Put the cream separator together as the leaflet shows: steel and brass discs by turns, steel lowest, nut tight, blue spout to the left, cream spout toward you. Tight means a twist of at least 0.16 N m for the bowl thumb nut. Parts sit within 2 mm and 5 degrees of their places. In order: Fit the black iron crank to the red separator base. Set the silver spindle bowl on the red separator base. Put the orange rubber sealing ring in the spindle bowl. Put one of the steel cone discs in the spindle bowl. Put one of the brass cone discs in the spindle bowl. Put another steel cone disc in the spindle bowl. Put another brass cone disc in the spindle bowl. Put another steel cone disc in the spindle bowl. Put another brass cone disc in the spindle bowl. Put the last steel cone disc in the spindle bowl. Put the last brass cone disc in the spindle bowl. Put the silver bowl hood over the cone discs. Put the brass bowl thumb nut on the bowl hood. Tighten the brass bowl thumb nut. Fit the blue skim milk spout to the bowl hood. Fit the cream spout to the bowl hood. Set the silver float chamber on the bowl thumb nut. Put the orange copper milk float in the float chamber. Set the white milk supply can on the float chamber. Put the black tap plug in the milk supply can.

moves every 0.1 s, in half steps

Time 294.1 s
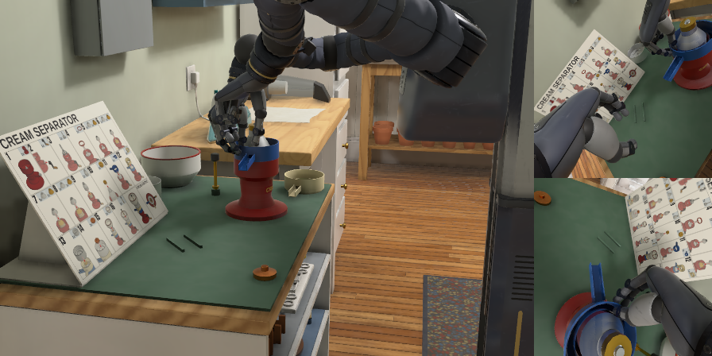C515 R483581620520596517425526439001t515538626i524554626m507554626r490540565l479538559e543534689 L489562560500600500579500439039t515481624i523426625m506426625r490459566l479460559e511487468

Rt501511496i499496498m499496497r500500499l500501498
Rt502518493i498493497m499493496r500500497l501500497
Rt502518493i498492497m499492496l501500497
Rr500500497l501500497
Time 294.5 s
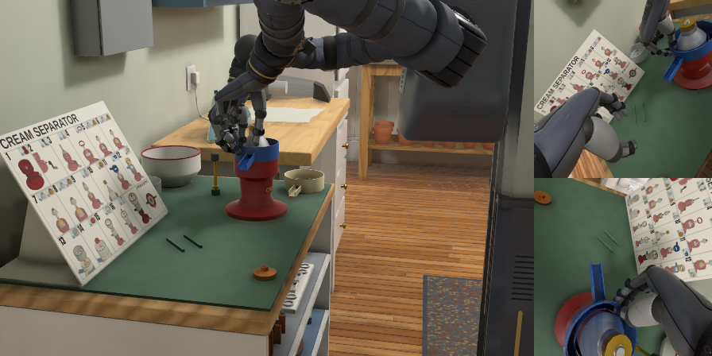C515 R483581620520596517425526439000t515540624i524554625m506554625r490540564l479539558e543534689 L489562560500600500579500439039t515481624i523426625m506426625r490459566l479460559e511487468

Rr500500497
Rm500492496l500500498
Rr500500497l500500498
hold
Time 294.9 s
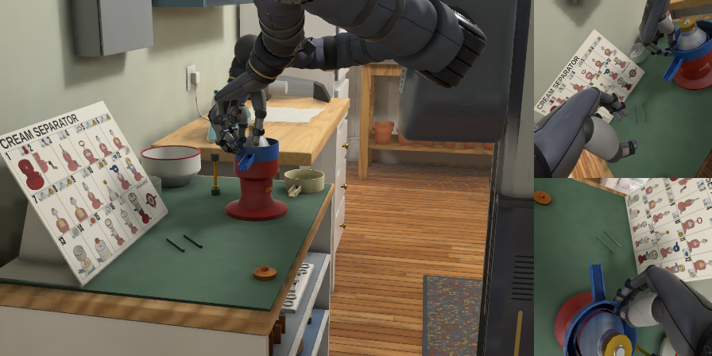C515 R483581620520596517425526439000t515540624i523554625m506554625r490540560l479539554e543534689 L489562560500600500579500439039t515481624i523426625m506426625r490459566l479460559e511487468

Rr500501497l500501498
R502496501
R502490501
R503482499r499501499l500501499
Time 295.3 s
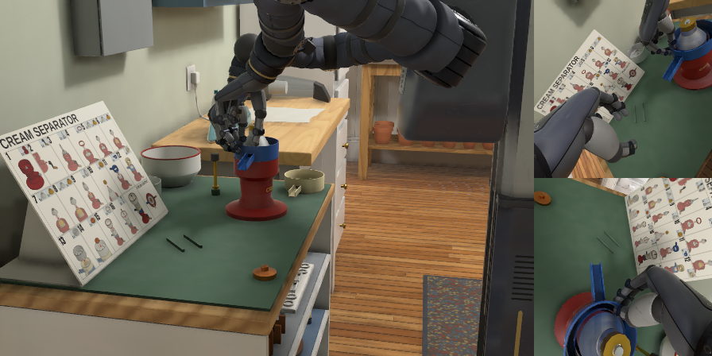C515 R483580621520596517425526439000t515540624i523554625m507554625r490541558l479540553e543534689 L489562560500600500579500439039t515481624i523426625m506426625r490459566l479460559e511487468

R503480499
R503484499
Rt501517493r500501499l500501499
hold
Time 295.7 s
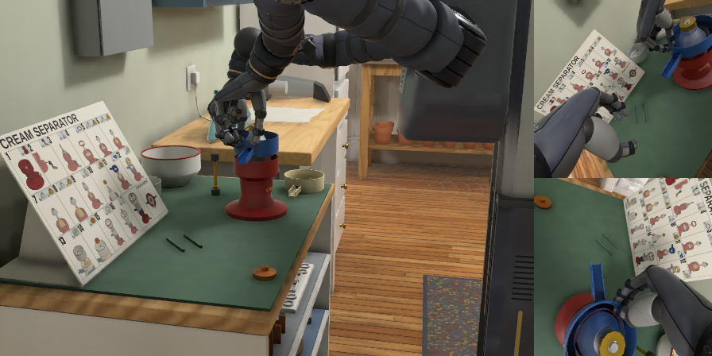C515 R483577620520596517425526439000t515540624i523554625m507554625r490541557l478541552e543533689 L489562560500600500579500439039t515481624i523426625m506426625r490459566l479460559e511487468

hold
R504504501
R502506501498498499500
R502508501
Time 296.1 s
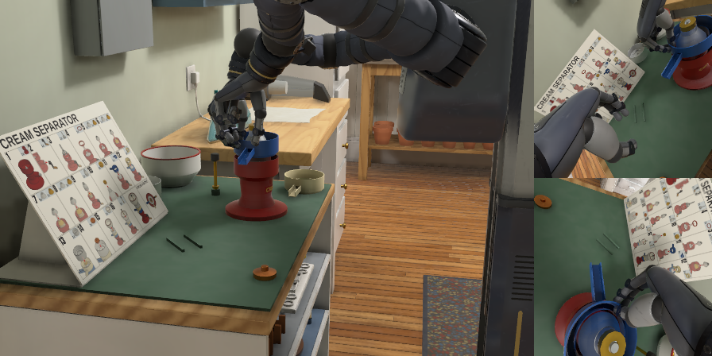C515 R483578620520597517426526439000t515540624i523554625m507554625r490542556l478542551e543533689 L489562560500600500579500439039t515481624i523426625m506426625r490459566l479460559e511487468

R502508501
hold
hold
hold
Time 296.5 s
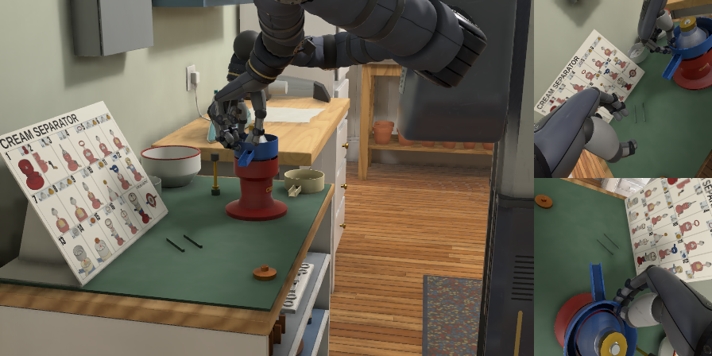C515 R483579620520597516426526438000t515540624i523554625m507554625r490542556l478542551e543534689 L489562560500600500579500439039t515481624i523426625m506426625r490459566l479460559e511487468

R502504501502502501500
R502510501
R504514500
R503512499
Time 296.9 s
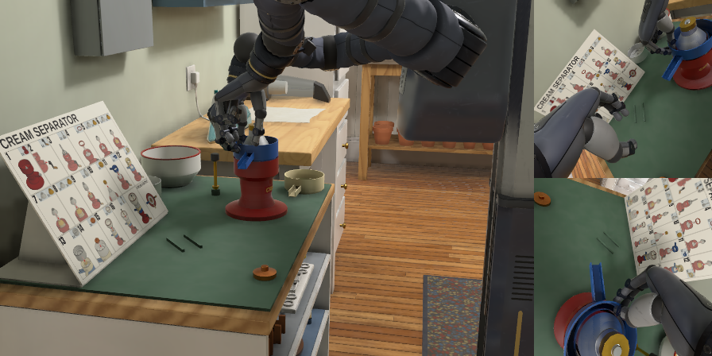C515 R483581620520596517425526439000t515540624i523554625m507554625r490542556l478542551e543534689 L489562560500600500579500439039t515481624i523426625m506426625r490459566l479460559e511487468

R503508499
hold
hold
R504502501
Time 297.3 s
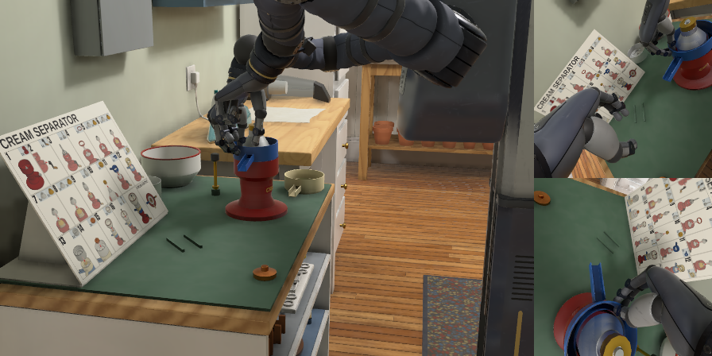C515 R483581620520597517425526439000t515541624i523554625m507554625r490542556l478542551e543535689 L489562560500600500579500439039t515481624i523426625m506426625r490459566l479460559e511487468

hold
hold
Rt501509497i499496499m499496498
Rt500501500i500499500m500499500
Rt500499500i500502500m500502500
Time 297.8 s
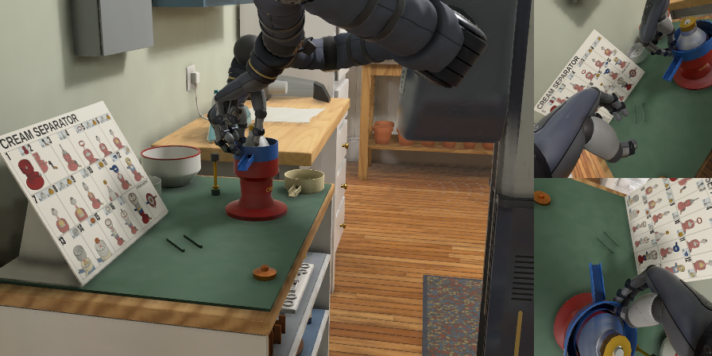C515 R483581620520597517425526439000t515540624i523554626m506554625r490542556l478542551e543535689 L489562560500600500579500439039t515481624i523426625m506426625r490459566l479460559e511487468

Rt500498500i500503500m500503500
Rt500498500i500503500m500503500
hold
Rt500498500
Ri500501500r500498502l500499501
hold
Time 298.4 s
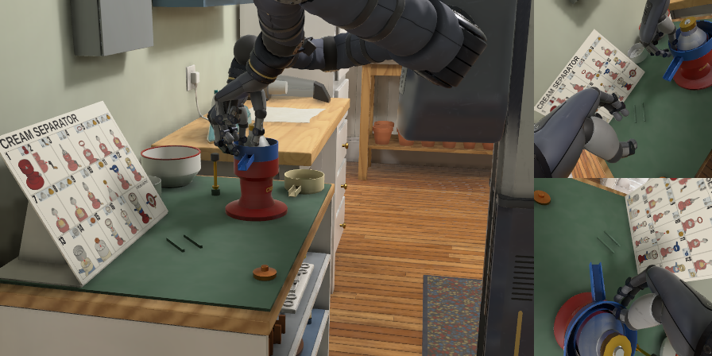C515 R483582620520596517425526439006t515537625i523557626m507558625r490541557l478541552e543535689 L489562560500600500579500439039t515481624i523426625m506426625r490459566l479460559e511487468

Rr500500502
Rr500500501l501500501
Rr500500501l501500502
Rr500500501
R504494500
R504482500
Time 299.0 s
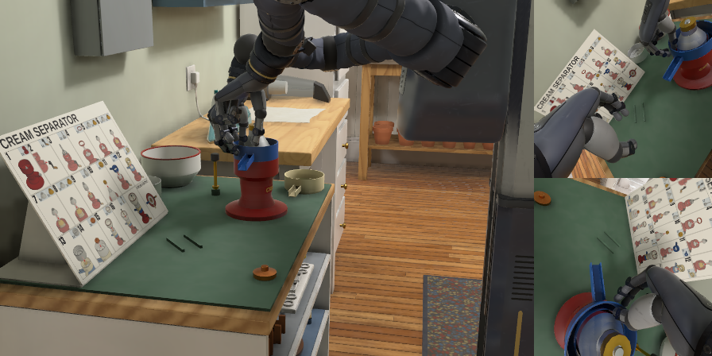C515 R483581620520596517425526439006t515536625i523558626m507558625r490541559l478541554e543534689 L489562560500600500579500439039t515481624i523426625m506426625r490459566l479460559e511487468

R502460501r500500501l500499501
R502432501499500502500r500500502l500498503
R510418512499506502500t500493500i500507500m500507500r500498503
R524420539500516500500r500498503l501499503e519462522
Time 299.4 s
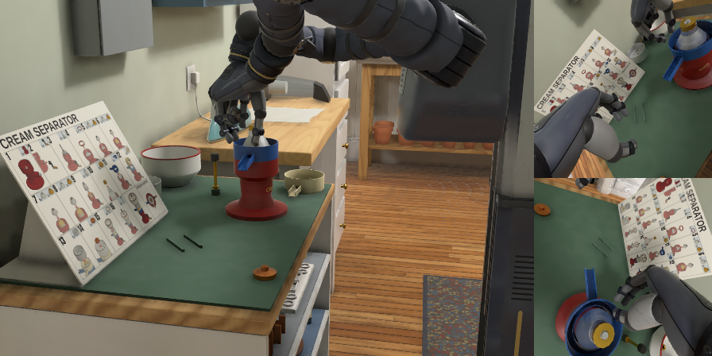C515 R483568621520597516424525440009t515535625i523559626m507559625r490540561l478539556e543529690 L489562560500600500579500439039t515481624i523426625m506426625r490459566l479460559e511487468

R537436566498524499500r500499503e542462535
R547460584498532499500l501500502
R548498591501534498500
R544536586501532498500r500501501
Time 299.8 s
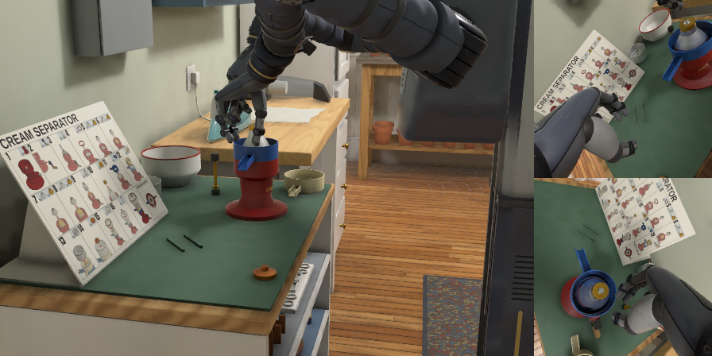C515 R492560638523597511413525458020t514529625i523565626m507564625r490539564l479539558e557524700 L489562560500600500579500439039t515481624i523426625m506426625r490459566l479460559e511487468

R540564575501528498500r500501501l500500501
R537578570501526498500r500501501
R536584567501524498500
R536584567500524500500r500500501
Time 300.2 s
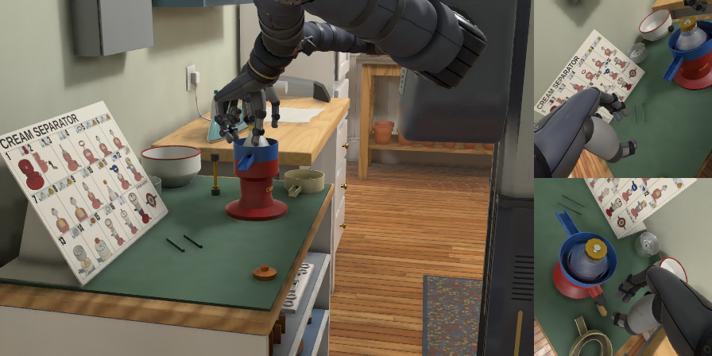C515 R501577655526596506406527478021t515529625i523565626m507565625r490540565l479539559e575526706 L489562560500600500579500439039t515481624i523426625m506426625r490459566l479460559e511487468

R536582567500526500500
R536582567500526500500
R536580563502524501500
R533574560502522501500
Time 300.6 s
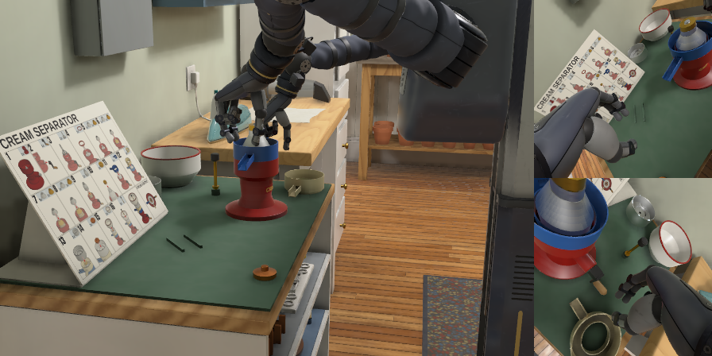C515 R507592667527596502404527494021t515529625i523565626m507565625r490540566l479539559e589526708 L489562560500600500579500439039t515481624i523426625m506426625r490459566l479460559e511487468

R526560549500518500500
R519540533500512500500
R512522518500506500500
hold
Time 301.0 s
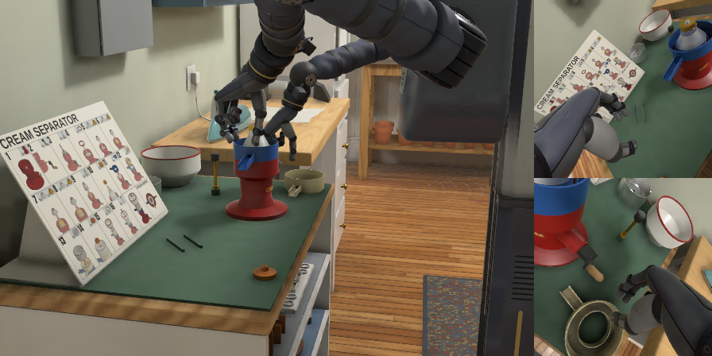C515 R511602675527596499404527504021t515529625i523565626m507565625r490540566l479539559e594525708 L489562560500600500579500439039t515481624i523426625m506426625r490459566l479460559e511487468

hold
hold
hold
R501514498
R501528498
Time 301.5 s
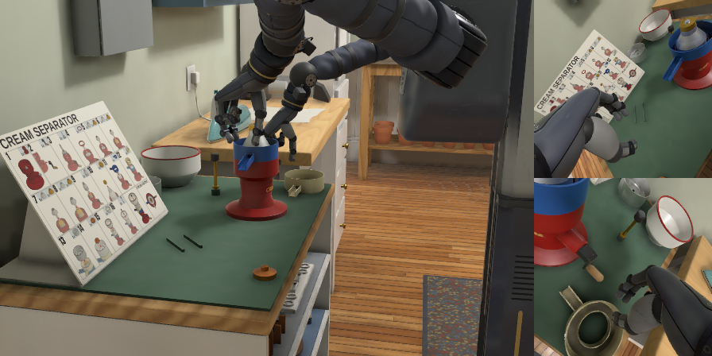C515 R511602675527596499404527504021t515529625i523565626m507565625r490540566l479539559e593526708 L489562560500600500579500439039t515481624i523426625m506426625r490459566l479460559e511487468

R502542501
R502548501
R503542499
R503528499
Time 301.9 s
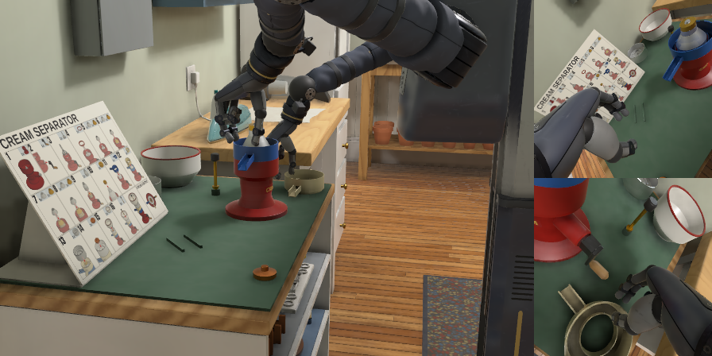C515 R511611675527596499404527504021t515529625i523565626m507565625r490540566l479539559e591529707 L489562560500600500579500439039t515481624i523426625m506426625r490459566l479460559e511487468

R503514499502500501500
hold
hold
hold
Rt500506500i500494500m500495500
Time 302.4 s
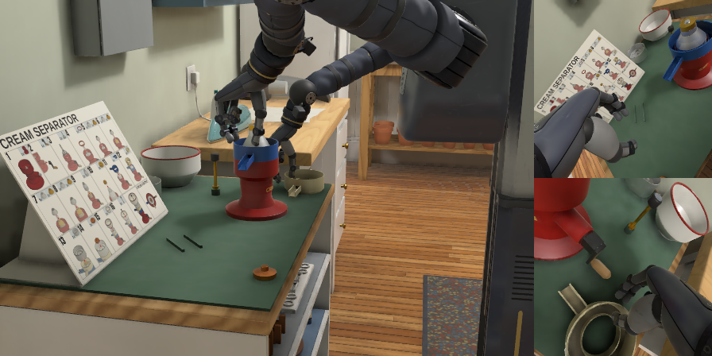C515 R511613674527596499404527504021t515529625i523565626m507565625r490540566l479539559e591529707 L489562560500600500579500439039t515481624i523426625m506426625r490459566l479460559e511487468

hold
Ri500494500
Rt500505500i500494500m500495500
Rt500505500i500494500m500495500
